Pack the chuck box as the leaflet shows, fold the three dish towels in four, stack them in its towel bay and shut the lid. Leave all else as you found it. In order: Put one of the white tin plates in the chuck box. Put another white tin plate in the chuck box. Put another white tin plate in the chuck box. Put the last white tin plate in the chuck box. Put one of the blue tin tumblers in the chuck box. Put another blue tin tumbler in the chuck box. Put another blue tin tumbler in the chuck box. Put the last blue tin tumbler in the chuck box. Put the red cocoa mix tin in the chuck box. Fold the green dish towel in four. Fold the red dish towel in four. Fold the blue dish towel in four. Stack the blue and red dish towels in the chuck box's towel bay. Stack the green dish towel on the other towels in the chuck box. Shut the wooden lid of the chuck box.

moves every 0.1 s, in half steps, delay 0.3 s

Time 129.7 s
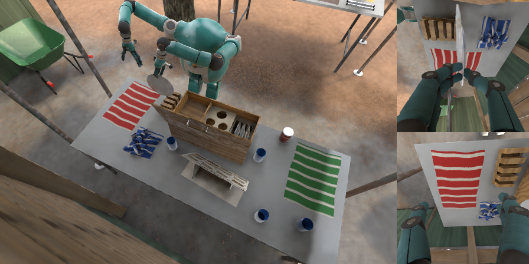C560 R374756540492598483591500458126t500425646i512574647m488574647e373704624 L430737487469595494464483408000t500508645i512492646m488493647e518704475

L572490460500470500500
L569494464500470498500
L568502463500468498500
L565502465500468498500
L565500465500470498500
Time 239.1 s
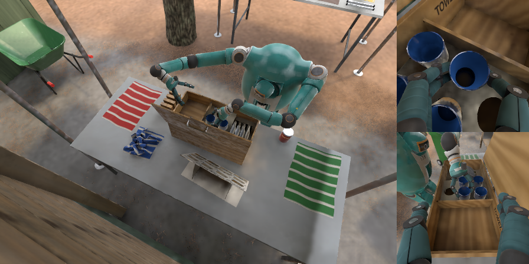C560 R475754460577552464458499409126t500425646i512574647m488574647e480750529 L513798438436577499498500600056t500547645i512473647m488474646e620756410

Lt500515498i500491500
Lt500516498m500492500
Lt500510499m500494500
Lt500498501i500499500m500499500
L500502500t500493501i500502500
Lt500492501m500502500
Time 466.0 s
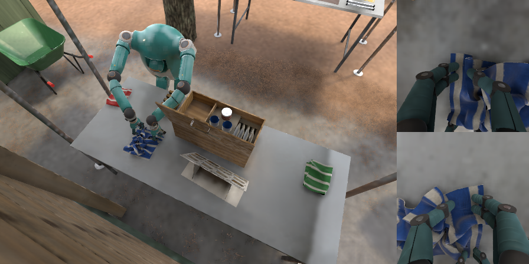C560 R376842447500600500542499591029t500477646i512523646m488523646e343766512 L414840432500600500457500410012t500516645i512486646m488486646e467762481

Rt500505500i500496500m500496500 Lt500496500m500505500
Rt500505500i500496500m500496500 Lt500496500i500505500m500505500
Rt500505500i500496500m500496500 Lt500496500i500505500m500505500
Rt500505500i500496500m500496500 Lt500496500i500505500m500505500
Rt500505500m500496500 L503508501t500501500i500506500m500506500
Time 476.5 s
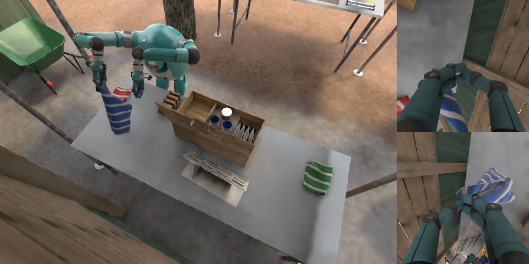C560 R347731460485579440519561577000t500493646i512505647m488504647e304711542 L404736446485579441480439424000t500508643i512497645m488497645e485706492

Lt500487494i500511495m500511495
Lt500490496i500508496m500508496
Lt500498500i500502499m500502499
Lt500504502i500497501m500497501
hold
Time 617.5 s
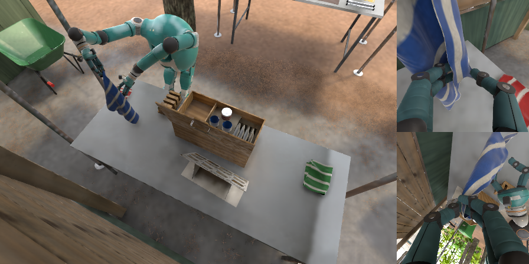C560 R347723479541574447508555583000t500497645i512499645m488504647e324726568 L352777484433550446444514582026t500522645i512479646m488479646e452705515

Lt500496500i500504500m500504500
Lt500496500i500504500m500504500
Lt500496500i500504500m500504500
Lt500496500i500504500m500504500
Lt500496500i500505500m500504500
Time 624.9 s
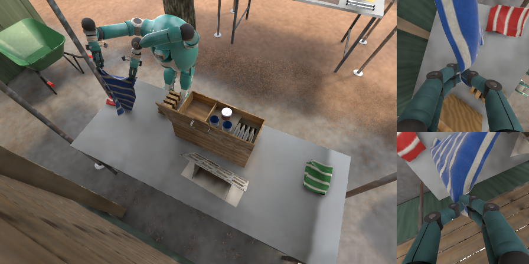C560 R339727497501585448576465445000t500498644i512501646m488502647e313726578 L384751496467589469506535593000t500505646i512498647m488498646e477689522

R505504524507532481500e493480519 L518482510502508490500e508508494
R505502524507532481500e494484516 L518480510502508490500e507504497
R505504526510532482500e496486515 L518482510502508490500e507500501
R506502528510530482500e495482518 L516482510503508492500e506496504
R506504528509530481500e493490514 L516482510503508492500
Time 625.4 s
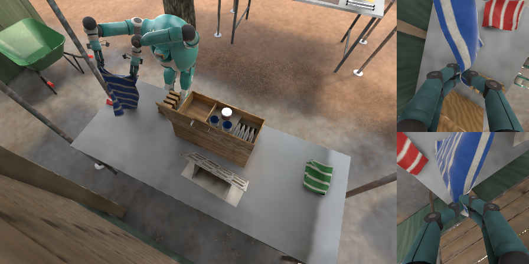C560 R339728501500587451559461429000t500498644i512501646m488502647e312722582 L388748498470591472513533593000t500505646i512498647m488498646e479690521

R508500527507532481500e494492511 L517480512503508492500
R509504529510532482500e494490516 L517482512503508492500e505504498
R510504531510532482500e495482522 L517482512503508492500e503510492
R511506533510532482500e494488520 L517484512505508491500e503510492
R511500534510530482500e494492516 L515478513503508492500
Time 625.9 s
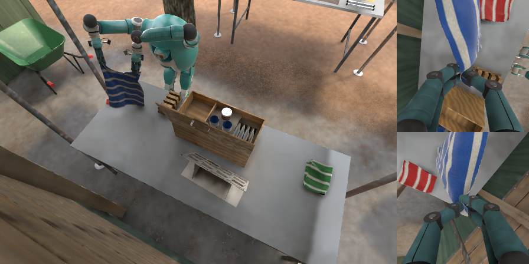C560 R341729509501591458529460413000t500498644i512501646m488502647e310719586 L392743501476594476523529593000t500505646i512498647m488498646e481689522

R512506536511530482500e494492516 L516484510505508491500
R515506537514530483500e494486525 L515482513506508493500
R516506541514530483500e494486525 L515484513504508494500
R519504542514530483500 L515482513503506492500
R518504544514530483500 L515480513503506492500
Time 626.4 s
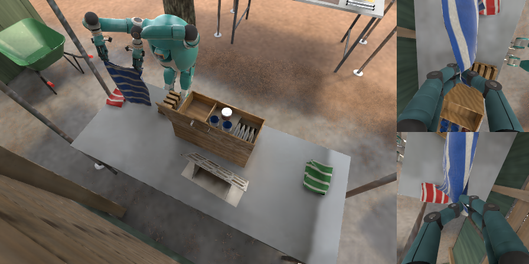C560 R344730518505594466496466406000t500498644i512501646m488502647e308716591 L397738505481596481532524592000t500504646i512498647m488498646e482690521

R518504544514528483500 L515482513503508492500
R517506543514528483500 L515482513504508494500
R513504529509520487500 L510488508504506494500
hold
hold
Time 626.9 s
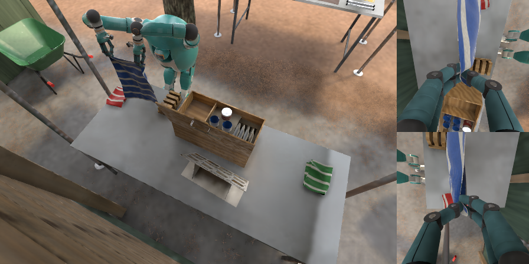C560 R349731530512596476466481408000t500498644i512501646m488502647e306714597 L401733509486598486539518590000t500504646i512498647m488498646e482689522

L499502498500500500500
hold
hold
hold
hold
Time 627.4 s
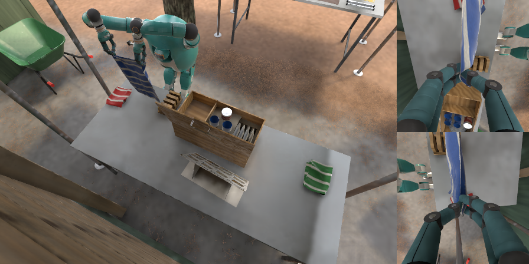C560 R351732534515597479457487411000t500498644i512501646m488503647e305714599 L402732510488599488542516589000t500504646i512498647m488498646e482689522

hold
hold
hold
hold
hold
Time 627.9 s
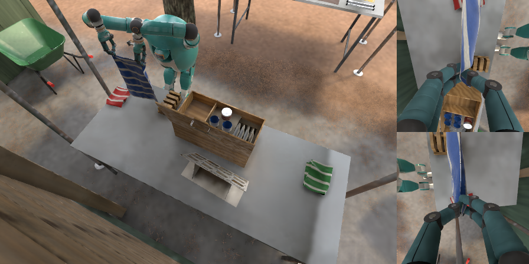C560 R351732534515597479457487411000t500498644i512501646m488503647e305714599 L402732510488599488542516589000t500504646i512498647m488498646e482689522

hold
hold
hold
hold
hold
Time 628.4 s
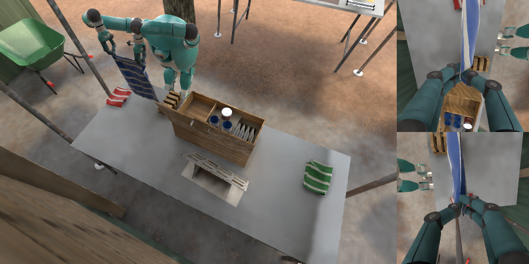C560 R351732534515597479457487411000t500498644i512501646m488503647e305714599 L402732510488599488542516589000t500504646i512498647m488498646e482689522

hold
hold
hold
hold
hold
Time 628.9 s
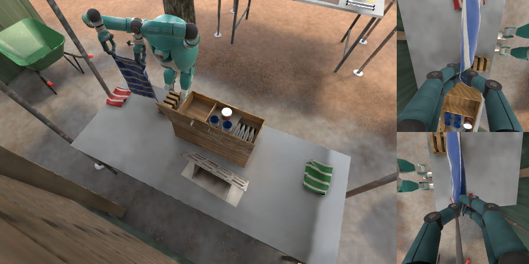C560 R351732534515597479457487411000t500498644i512501646m488503647e305714599 L402732510488599488542516589000t500504646i512498647m488498646e482689522

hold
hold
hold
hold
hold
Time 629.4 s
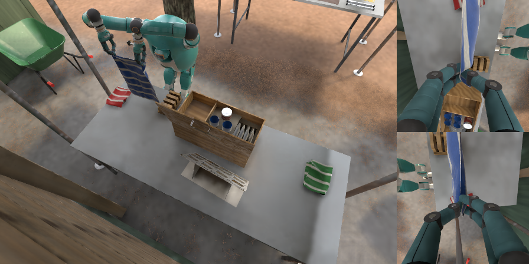C560 R351732534515597479457487411000t500498644i512501646m488503647e305714599 L402732510488599488542516589000t500504646i512498647m488498646e482689522

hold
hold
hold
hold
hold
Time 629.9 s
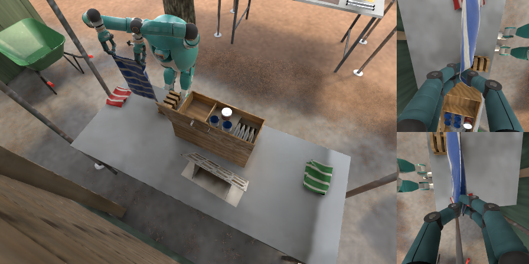C560 R351732534515597479457487411000t500498644i512501646m488503647e305714599 L402732510488599488542516589000t500504646i512498647m488498646e482689522

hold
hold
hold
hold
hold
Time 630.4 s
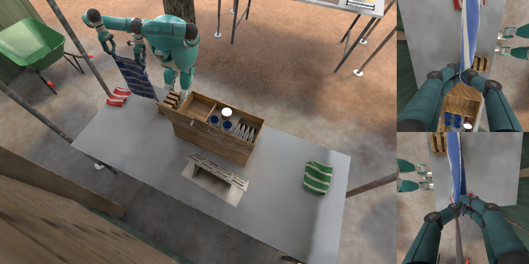C560 R351732534515597479457487411000t500498644i512501646m488503647e305714599 L402732510488599488542516589000t500504646i512498647m488498646e482689522

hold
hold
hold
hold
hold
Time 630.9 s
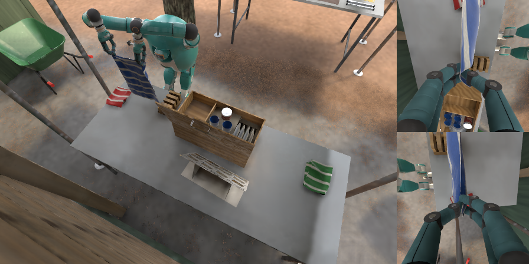C560 R351732534515597479457487411000t500498644i512501646m488503647e305714599 L402732510488599488542516589000t500504646i512498647m488498646e482689522

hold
R507508521 L509506520
R515516537 L515516537e520510491
R513526538 L515524537e518518483
R509536524 L509534524e515518484
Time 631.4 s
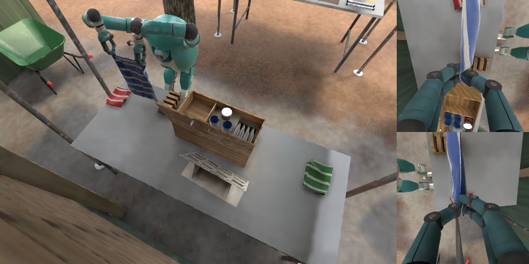C560 R351732534515597479457487411000t500498644i512501646m488503647e305714599 L403732510488599488542516589000t500504646i512498647m488498646e482689522

R498542501 L499542503
R490544483 L493546485
R486542474 L488544475
R487542471 L487542471
R486538469 L485538467
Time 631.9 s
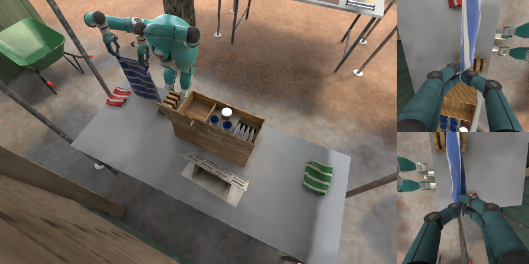C560 R353741540515597479457487411000t500498644i512501646m488503647e302717604 L405740516488599488542516589000t500504646i512498647m488498646e485692519

R485538467 L485538467
R484538465 L485538467
R485538467 L485538467e489514490
R484538470 L486538469
R483538468 L486538469
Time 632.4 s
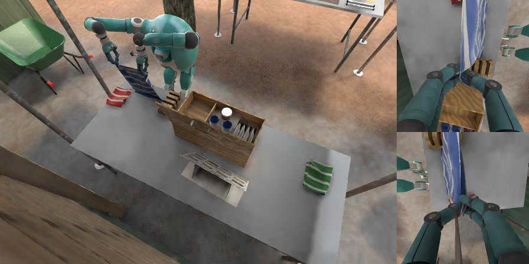C560 R349752532516597479457488411000t500498644i512501646m488503647e301722602 L401751508489599488542516589000t500504646i512498647m488498646e482698515

R485538467 L485540467
R484538465e502514486 L485538467
R485538467e503508488 L485536467
R486538469e502516486 L485536467
R486538469e503518483 L486540469
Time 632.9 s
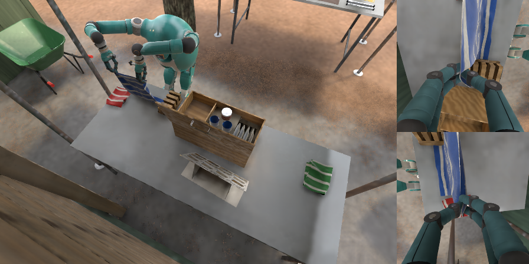C560 R345762523516597479457488411000t500498644i512501646m488503647e301728598 L397762499489599488542516589000t500504646i512498647m488498646e478703511

R485536467 L485538467
R483538468 L485536467
R483540468 L486538469
R485538467 L485538467
R485536467 L485538467
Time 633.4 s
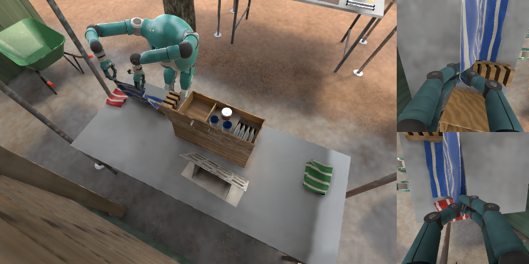C560 R341772514516596479457488411000t500498644i512501646m488503647e302731593 L393772490489599488542516589000t500504646i512498648m488498646e473709508

R485538467 L485540467
R485538467 L485538467
R485538467 L485538467
R485538467 L485538467
R483538468 L485538467
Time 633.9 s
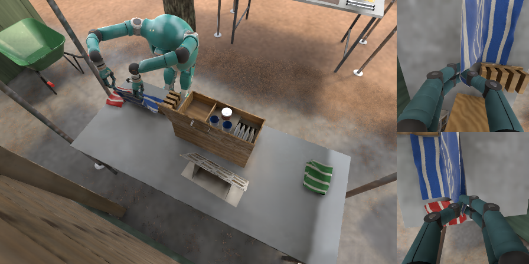C560 R337783505516596479457488411000t500498644i512501646m488503647e304737588 L389783481489599488542516589000t500504646i512498648m488498646e468716505

R483538468 L485538467t500472481e475524498
R485538467 L485538467
R487534471 L487536471
R492520482 L492522482
L498506495
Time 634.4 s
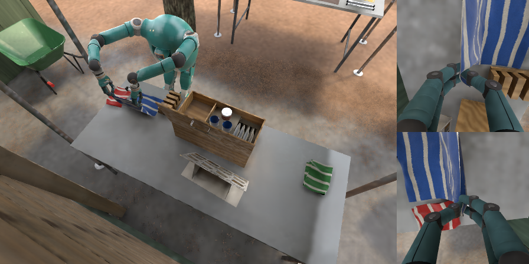C560 R333793496516596479457488411000t500498644i512501646m488503647e307743582 L384793472489599488542516589000t500504646i512498648m488498646e461724504

R500500500
hold
hold
hold
hold
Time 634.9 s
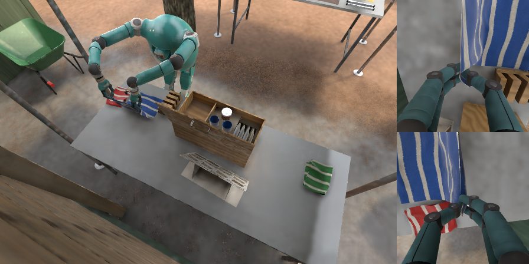C560 R331797493516596479457487411000t500498644i512501646m488503647e309746579 L383796469488599488542516589000t500504645i512498648m488498646e458728504

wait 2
R495502489499502503500 L495502489498500501500
R491502480 L491504480
R489502476496500502500 L489504476498500501500
R489502476 L489502476496500502500
R487502477496500502500 L489502476
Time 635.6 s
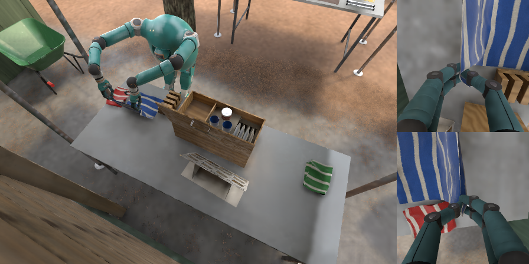C560 R331797492515596478456486411000t500498644i512501646m488503647e309746578 L382797467488598487542517589000t500504645i512498648m488498646e457728504

R489502476495502502500 L489504476498500501500
R489504476e512496488 L489504476496498502500
R490504478496500502500 L488504479
R493500485 L493502485
hold
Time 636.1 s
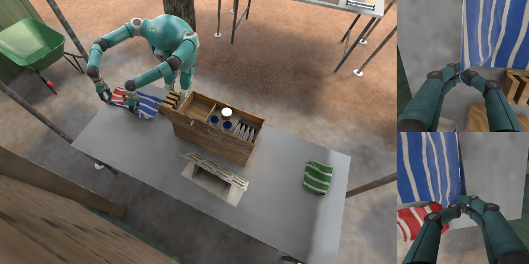C560 R328798485513596475456483412000t500498644i512501646m488503647e312747574 L379798461487598485542519589000t500504645i512498648m488498646e452732505

hold
hold
hold
hold
hold
hold
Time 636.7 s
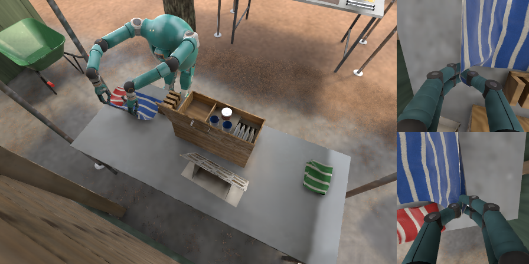C560 R326798483513596474457481412000t500498644i512501646m488503647e314746573 L378798458487598484541520589000t500504645i512498648m488498646e450733505

R495502489496502502500 L495500489495500502500
R491502480494502505500 L490500478491500504500
R488502475492502506500 L488502475489500505500
R488500475489502505500 L489502476489500505500
R489500476489500505500 L489502476487500506500
R490502478489500505500 L490502478490500507500
R493502485 L493502485
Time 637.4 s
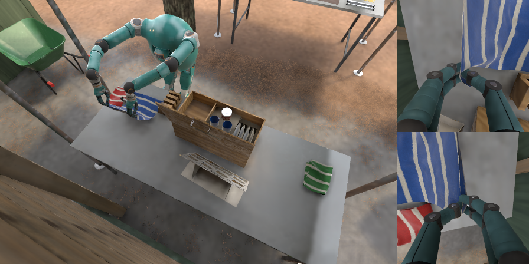C560 R324799478510595469456476413000t500498644i512501646m488503647e315746571 L376798454484596478540527587000t500504646i512498648m488498646e449734506

L498500495496500502500
hold
R500498500
L500500500
hold
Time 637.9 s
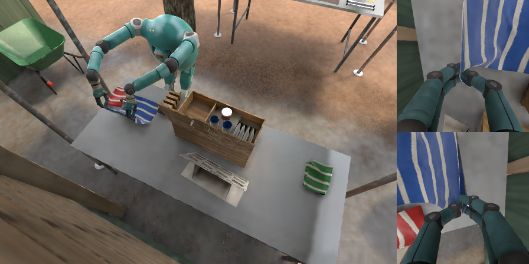C560 R323799474507593463457470415000t500498644i512501646m488503647e316747570 L374798450481594472539534585000t500504646i512498648m488498646e448735506

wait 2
R511504519502502504500 L510504517502500499500
R521506537504502505500 L519506537505500496500
R523506546505502506500 L527504545505500496500
R525506546505500506500 L525506546505500496500
R525508546505500506500e480488524 L524506544505500496500
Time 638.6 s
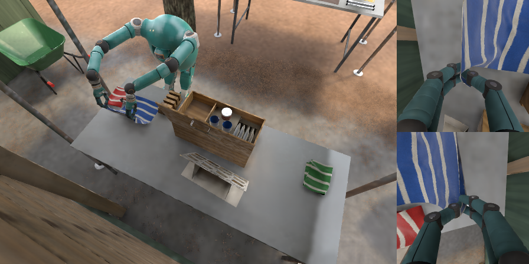C560 R324799476506593464457470415000t500498644i512501646m488503647e315747572 L375799451481594472539533586000t500504646i512498648m488498646e450734505

R524508544506502504500e482486524 L524506544505500496500
R524506544504502505500 L526508543503500497500e523476498
R525510546504500505500 L525512546503500497500
R523508546502500504500 L523508545
R523514546 L523512545499500498500
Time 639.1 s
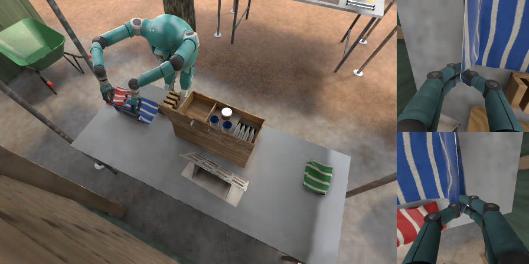C560 R330801488501595468458471414000t500498644i512501646m488503647e309745579 L382800463485596475540529587000t500504646i512498648m488498646e459728503

R523516545498500501500 L523514545498500501500
R521516545496500502500 L523516546496500502500
R521516545496500500500 L522518547496500502500
R520518544496500500500 L521516545497500503500
R520522544494500501500 L520518544495500504500
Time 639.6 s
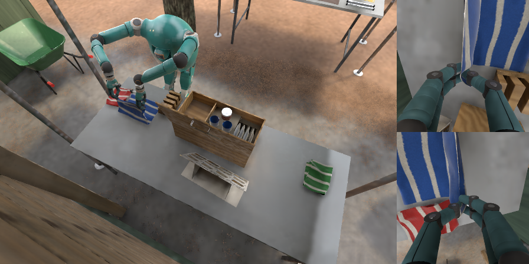C560 R337804501498595468458470414000t500498644i512501646m488503647e304745586 L388804475486596475541529587000t500504646i512498648m488498646e466724503

R520522544494500501500 L520520544495500502500e508488503
R519524542494502501500 L519524542495500502500
R518526540494500501500 L518526540495502504500
R517532538494500501500e490508522 L520532539495500502500
R517534538492500502500 L519532537495500502500
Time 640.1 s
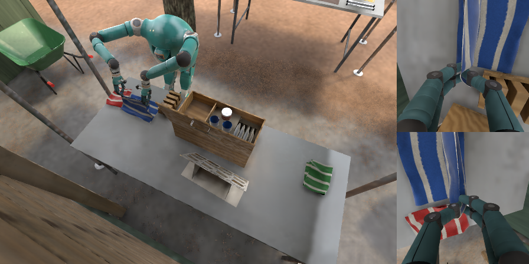C560 R342809513497593463459465416000t500498644i512501646m488503647e300746594 L394809487483594470539534585000t500504646i512498648m488498646e470721503

R516534539492500502500 L517534538495500502500
R517536536493500499500 L518536536495500502500
R516536535493500499500 L517536536494500505500
R515538533492500502500 L516538535494500505500
R514540531492500502500 L515538533493500503500e485528496
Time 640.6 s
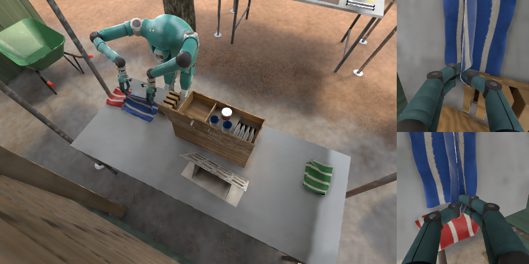C560 R347817523496590457459459419000t500498644i512501646m488503647e297750600 L399817498480592465539540583000t500504646i512498648m488498646e471723503

R514542531492500502500 L515540528493500503500e485532496
R513544529492500502500 L515542528495500504500e487538495
R512542527494500501500 L512542527495500504500
R507524516 L507522516
hold
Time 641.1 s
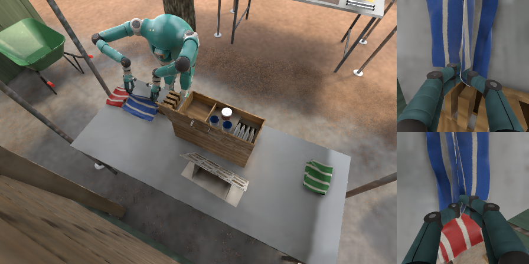C560 R351827532496587450459453422000t500498644i512501646m488503647e296757605 L403827506477588459537547580000t500504646i512498648m488498646e468731501

hold
hold
R491480480502500499500 L492482482504500498500
R482462460506500499500 L483462464505500496500
R478454451508500498500e503456477 L479452455505500496500
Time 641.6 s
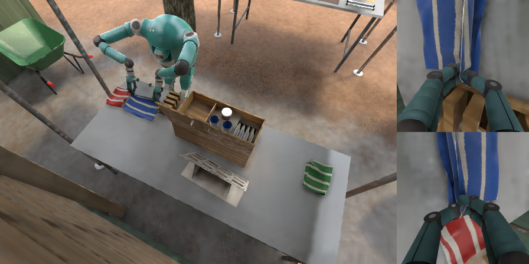C560 R353833536496585448459451423000t500498644i512501646m488503647e296762607 L404833510475587457536550579000t500504646i512498648m488498646e466736500

R478456451508500498500e504458476 L479454455507500497500
R476454452507500501500 L479454455507500497500
R478454453507500501500 L478454457506500495500
R478456453508502498500 L480456456506500495500
R478456451508502498500 L478456453507500497500
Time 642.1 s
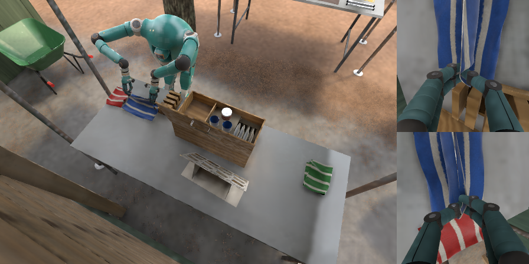C560 R348823525497588453459456420000t500498644i512501646m488503647e296754603 L400823500478590461537544582000t500504646i512498648m488498646e469727502

R476460452508500498500 L478460451505500498500
R475462450506500499500 L477462449505500496500
R476464447507500501500 L477466449506500495500
R475466445507500501500 L476468447506500495500
R475470445508500498500e522484461 L475472445505500498500
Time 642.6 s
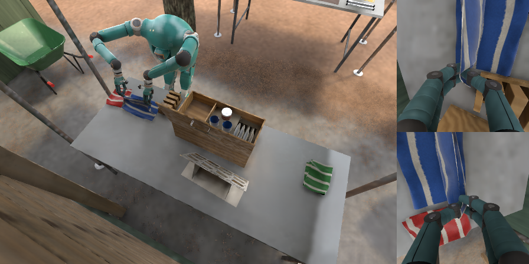C560 R342812512497591459458462417000t500498644i512501646m488503647e299748596 L394811488481593467539538584000t500504646i512498648m488498646e470720504

R472470444506500499500 L474474444505500498500
R472470444507502501500 L474474444505500496500
R472472444507502501500 L475474445505500496500
R474470444506500499500 L475472445505500496500
R477472449506500499500 L479476448505500496500
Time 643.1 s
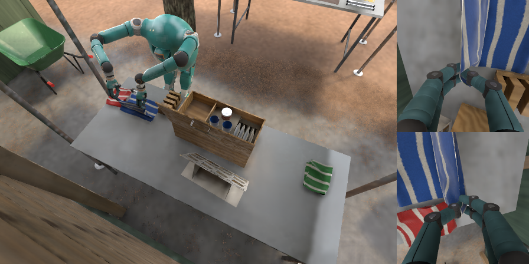C560 R335803497498594466458468415000t500498644i512501646m488503647e304744586 L387803474485595474540530587000t500504646i512498648m488498646e466722504

R484484470 L487486466
hold
hold
R500500500
hold
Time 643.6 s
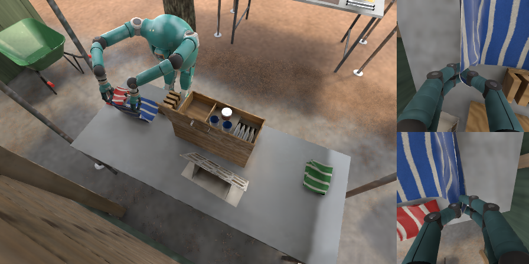C560 R329797485498596471458473413000t500498644i512501646m488503647e312743575 L382797463488597478541525588000t500504645i512498648m488498646e457727504

hold
hold
hold
hold
hold
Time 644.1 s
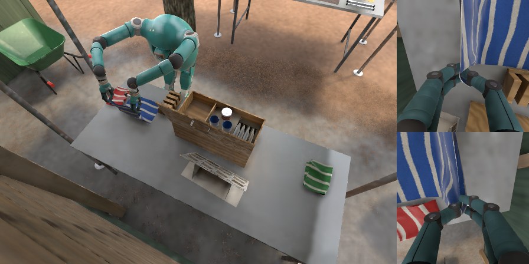C560 R330797485498595470458472414000t500498644i512501646m488503647e312743575 L382797463488597477541526587000t500504645i512498648m488498646e457727504

R506512517 L508510518498500501500
R514524535497500503500 L517522536497500503500
R519530542495500502500 L520528544495500504500e531482497
R518530540494500501500e476502533 L519528542495500502500e525482497
R517534538494502501500 L519532542495500502500e522488499
